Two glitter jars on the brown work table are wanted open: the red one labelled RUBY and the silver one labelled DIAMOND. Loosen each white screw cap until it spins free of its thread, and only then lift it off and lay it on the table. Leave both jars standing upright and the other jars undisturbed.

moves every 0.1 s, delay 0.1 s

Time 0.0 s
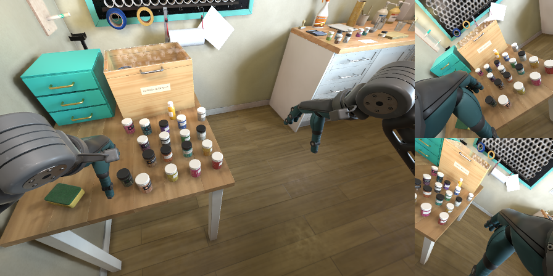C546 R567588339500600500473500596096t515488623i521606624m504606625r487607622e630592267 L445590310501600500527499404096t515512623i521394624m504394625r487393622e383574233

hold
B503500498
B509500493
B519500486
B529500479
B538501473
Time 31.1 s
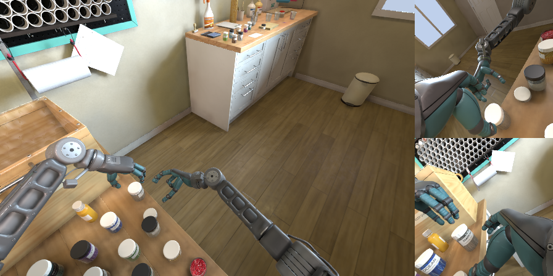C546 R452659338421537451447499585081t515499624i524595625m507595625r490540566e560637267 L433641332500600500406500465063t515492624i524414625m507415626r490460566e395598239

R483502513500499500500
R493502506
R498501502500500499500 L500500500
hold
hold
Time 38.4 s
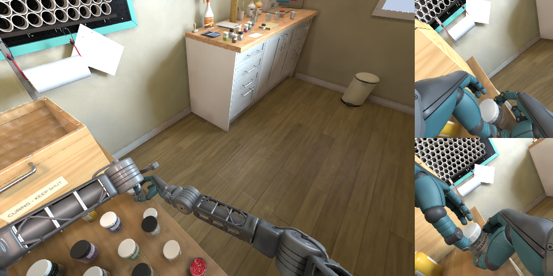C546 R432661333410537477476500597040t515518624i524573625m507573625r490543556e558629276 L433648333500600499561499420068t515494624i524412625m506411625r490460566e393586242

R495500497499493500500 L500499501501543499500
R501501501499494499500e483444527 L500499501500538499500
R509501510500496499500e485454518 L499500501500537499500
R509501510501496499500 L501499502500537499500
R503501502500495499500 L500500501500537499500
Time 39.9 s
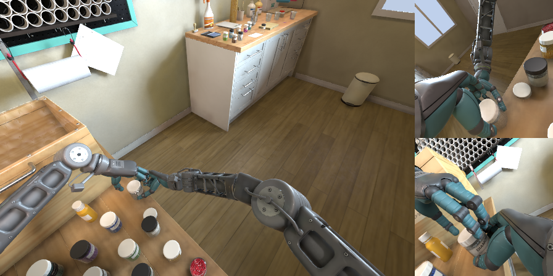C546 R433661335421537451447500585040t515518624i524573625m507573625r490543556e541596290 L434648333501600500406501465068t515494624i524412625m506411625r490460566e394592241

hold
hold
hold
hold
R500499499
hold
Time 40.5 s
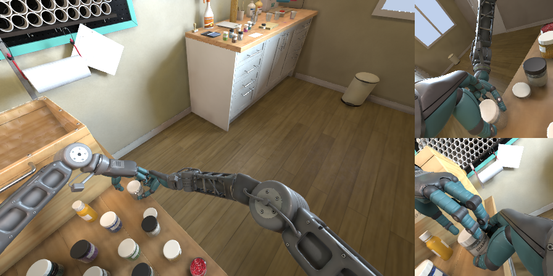C546 R433662335422537450446500584040t515518624i524573625m507573625r490543556e540596290 L434648333501600500406500465068t515494624i524412625m506411625r490460566e394592241

hold
hold
L500505501t500488500i500511500m501511500
L501509502t500487500i500512500m501512500
L502510502t500488500i500512500m500512500
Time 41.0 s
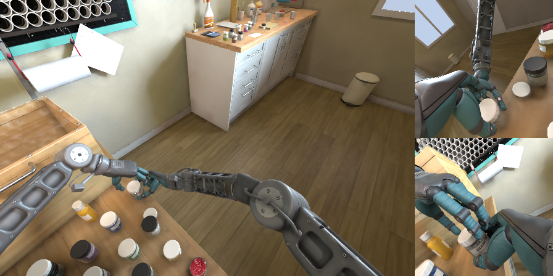C546 R433661334422537450446500584040t515518624i524573625m507573625r490543556e540596290 L434649334501600500406500465057t515489624i524417625m506417625r490460566e394592241

L501506501t500499500i500501500m500501500
Lt501488498i499504499m500503498r500500498
L500502500t502474494i499510498m500509497r500500497
Lt504463489i498516497m499516495
L501501500500498500500i498516497m499514496r500500497
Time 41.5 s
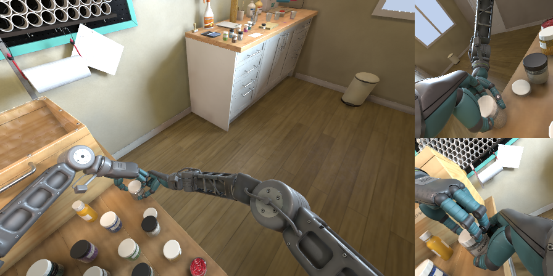C546 R433661335422537450446500584040t514518624i524573625m507573625r490543556e540596290 L434651334500600500406500465041t515481624i524425625m506425624r490460564e395594242

R499500499500501500500e504502501 L501500500500489500500t504463488i498520495m499518495r500500497
R499500499500503500500e508502502 L501500500500478500500t504465489m500517496
R499501498500504500500e512503502 L500501500500469500500t503468490i499518496m500514496r500499497
R500500499500505500500e513503503 L500500501500464500500t503471492i499514497m500511497
R500500500500506500500e514504503 L500500501501461500500t502477494i499511498m500508498r500499497
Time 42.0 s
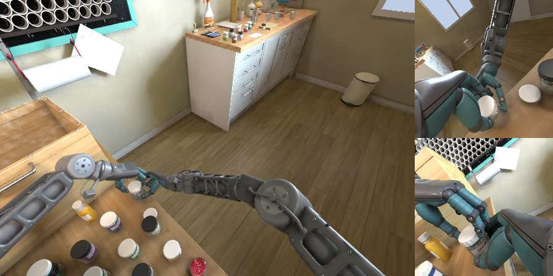C546 R433662334420537453450500586040t515518624i524573625m507573625r490543556e543597291 L434652334500600499423499437039t515481624i524426625m506427624r490459560e390593237

R500499499500506500500 L500500501501461499500t502481496i499508499m500506499r500499497e488493487
R500500498500506500500 L500500500500461499500t501484497i499507499m500505499
R501500499500506500500 L500500500500461499500t501485497m500505499r500499498
R500500499500506500500 L500500501500460500500t501486498i499507499m500504499r500499499
R500501498500506500500 L500500500500457500500t501483497i499508499m500505499
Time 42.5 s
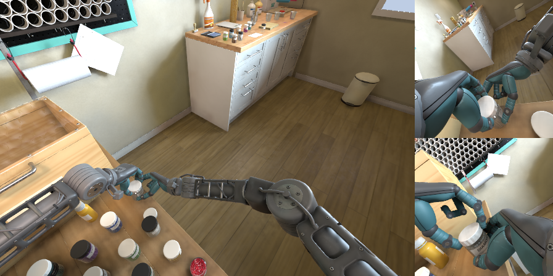C546 R433662334415537463460500592040t516518624i524573625m507573625r490543556e551601292 L434651334500600500486500401041t514482624i524426625m506426625r490457556e385589232

R500500498500507500500 L500500500500454500500t502479496i499510498m500508498
R497500495500507500500 L500500501500449500500t502478495
R499500497500508500500 L500500501500445500500t503477495i499511498m500509498
R498499495501508500500 L500500500500441500500e535508532
R501500498501509500500t502540486i498479494 L500500500500439500500
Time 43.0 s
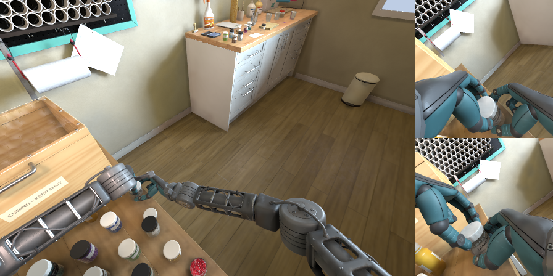C546 R432661333411537473471501596040t517518624i524574625m506574625r490543556e558614287 L433651334501600500561500420040t512482624i524427625m506427624r490457556e392593239

R501501499501509500500 L501500500499437500500
R502502500501510500500 L502500500499436500500t506478495
R501502499501510500500 L502500499499438500500e557501531
R500503497500510500500 L502500498499442500500t505480496i498510498m500508498
R499502497500509500500t501539486 L501498498499453500500e548488522
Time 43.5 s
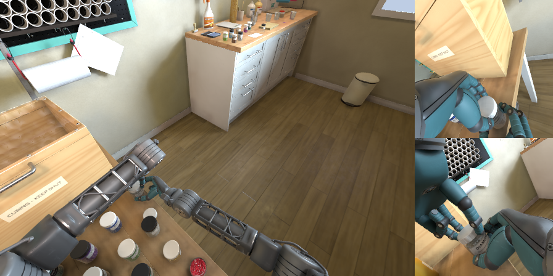C546 R433661334408538488486500599040t517519624i524574625m506574625r490543556e556637266 L433651334500600501599499516040t515482624i524426625m506427625r490457556e416596255

R500501498500507500500 L501497498499468500500e532485514
R499500499500504500500 L500495499499483500500
R499501499500502500500 L500496499
L501497500t501479496
Le499496501
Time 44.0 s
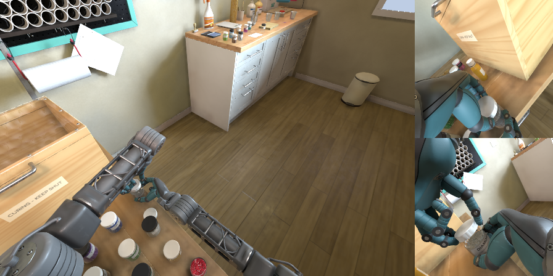C546 R433662334408538496495500600040t515519624i524574625m507574625r490543556e551643256 L433649334500600500585500553040t516482624i523426625m506427625r490457556e431592261

hold
hold
Lt500480496
Rt501521495i499489498m499490497 L500498500
Rt500499500i500499500m500499500 L500494500e497494500
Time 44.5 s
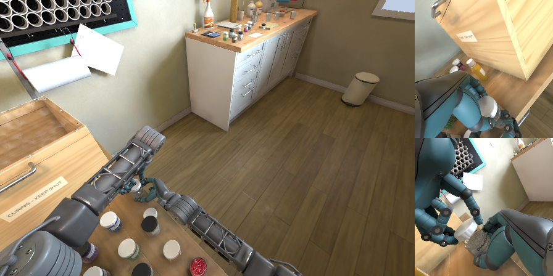C546 R433661334408538496495500600040t515518624i524574625m507574625r490543556e550643255 L433649334500600500585500553040t515482624i523426625m506427625r490457556e430590261

Rt500498500i500502500m500502500 L497489498500505500500e485491497
Rt500497500i500504500m500504500 L493485495500514500500e469486493
R501500500t500491500i500511500m500510500r500499502 L488486491500526500500e453479487
R504500500t500479499i500522500m500521500r500498506 L483492487500536500500e443477479
R509499501t500484500i500516500m500516500r500497507 L479497484499543500500t500481496e440481471
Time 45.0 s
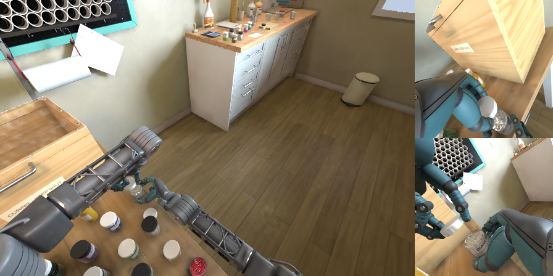C546 R434662334408538496495500600063t515507625i524586626m507585626r490542558e551643255 L429643331500600500597500523040t515481624i523426625m506427625r490457556e413582256

R518498501t500491499r500498506 L477498482499548500500e439486462
R528497501t500499500r500499505 L479499483499547500500e446488460
R538497502t500501500r500500503 L485503487500537499500m501507498e459498464
R544496502 L491512492500524499500
R548494503 L496526497500511499500
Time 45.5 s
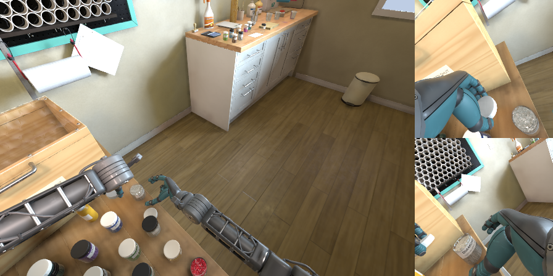C546 R447661335408538496495500600081t515498624i524595626m507595626r490540565e561645255 L420644324500600500591500458040t514481624i523426625m506426625r490457556e392578242

R546495503 L499537500
R535496503 L500542500500500500500
R522498502 L501539500
R509499500 L500531500
L499521500e505507504
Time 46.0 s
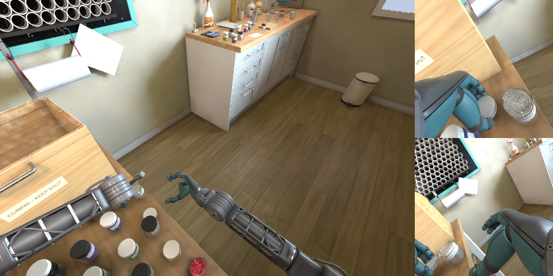C546 R464659335408538496495500600081t515499624i524595626m507595626r490540566e580644255 L420662323501600499588499453041t514481624i523426625m507426625r490457556e391586239

L499512500
L500506501t502481496i499510498
hold
hold
hold
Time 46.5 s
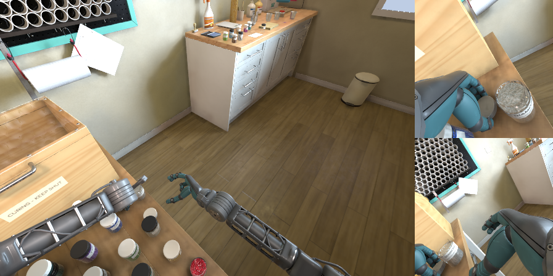C546 R464659335408538495495500600081t515499624i524595626m507595626r490540566e580644255 L420667324501600500588499453040t514481624i524426625m507426625r490457556e392589240

Lt498510499i501490500m500493500
Lt498515499i501485500m501489500
Lt498516499i500484500m501489499
Lt499509500m500495500
Lt500498501i498500500m498502501
Lt501493501i498504500m497505501
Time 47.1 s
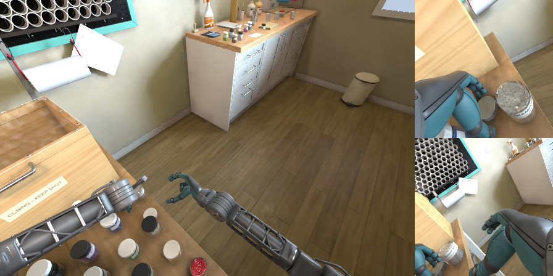C546 R464659335408538496495500600081t515499624i524595626m507595626r490540566e580644255 L420667324501600500588499453069t512496623i524410625m507415624r490457556e392589240

Lt501493500
Lt501495500i499503500m499503500
Li499501500
Lm499501500
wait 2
L500497500t502504500i502500500m502494500r500503510
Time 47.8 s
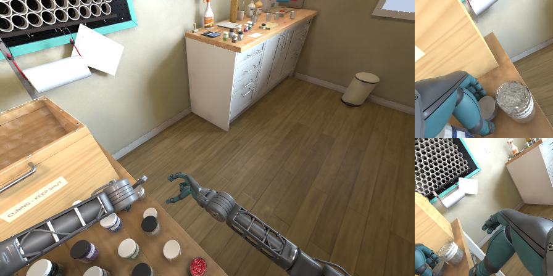C546 R464659335408538496495500600081t515499624i524595626m507595626r490540566e580644255 L420667324501600500588499453056t513488624i521414625m504421625r490457556e392589240

L500492500
L500482500i502500500
L500473499m501498500r500500503
L500461499
L499453500e493479496
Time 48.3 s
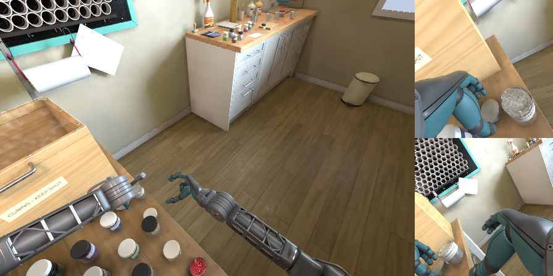C546 R464659335408538495495500600081t515499624i524595626m507595626r490540566e580644255 L420660324501600500588499453062t514492624i523414625m506415625r490460565e391586240

L500450500e495477498
L500453500e496479498
R500500500 L500464500e497484498
L500476500
L500489500
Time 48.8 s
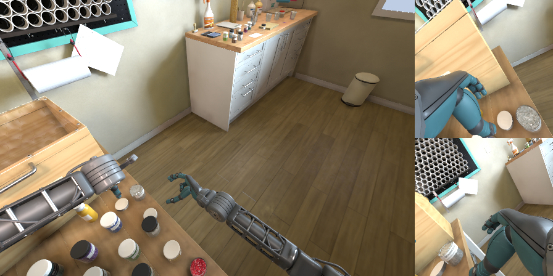C546 R464659335408538495495500600081t515499624i524595626m507595626r490540566e580644255 L419638324500600500588500453062t515492624i524414625m506415625r490460566e388576238

L500496500
hold
hold
hold
hold
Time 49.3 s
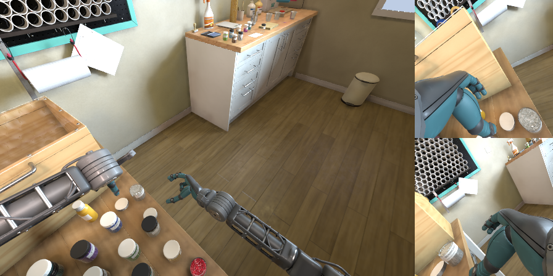C546 R464658335408538496495500600081t515499624i524595626m507595626r490540566e580644255 L419635324500600500588499453062t515492624i524414626m506415625r490460566e388575238

hold
hold
hold
hold
hold
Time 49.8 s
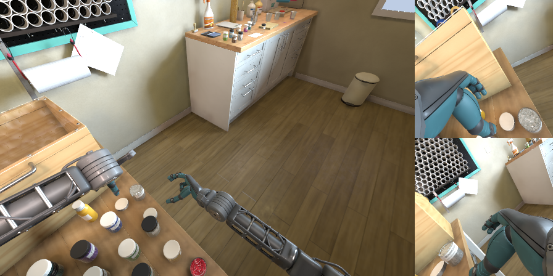C546 R464658335408538496495500600081t515499624i524595626m507595626r490540566e580644255 L419635324500600500588499453062t515492624i524414626m506415625r490460566e388575238

done
